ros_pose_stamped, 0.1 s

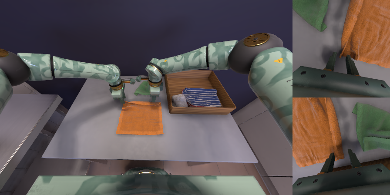R 522 -43 869, 3 0 -100, 100 0 3, 42. L 521 144 846, 3 -8 -100, -100 0 -3, 30. Base. Head 0 52. Camera 152 0 1339, 62 0 -79, 0 -100 0
right_pose: {position: {x: 0.5216, y: -0.0433, z: 0.8693}, orientation: {x: 0.708, y: 0.707, z: 0.008, w: 0.012}}
right_gripper: {position: 0.0420}
left_pose: {position: {x: 0.5213, y: 0.1444, z: 0.8464}, orientation: {x: 0.706, y: -0.707, z: 0.036, w: 0.017}}
left_gripper: {position: 0.0299}
base: {forward: 0.0000, left: 0.0000, turn_left: 0.000}
head: {pan: 0.000, tilt: 0.908}

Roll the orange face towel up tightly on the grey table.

right_pose: {position: {x: 0.5215, y: -0.0434, z: 0.8694}, orientation: {x: 0.708, y: 0.707, z: 0.009, w: 0.012}}
left_pose: {position: {x: 0.5199, y: 0.1463, z: 0.8318}, orientation: {x: 0.706, y: -0.707, z: 0.031, w: 0.012}}
base: {forward: 0.0000, left: -0.0001, turn_left: 0.000}
head: {pan: 0.002, tilt: 0.907}
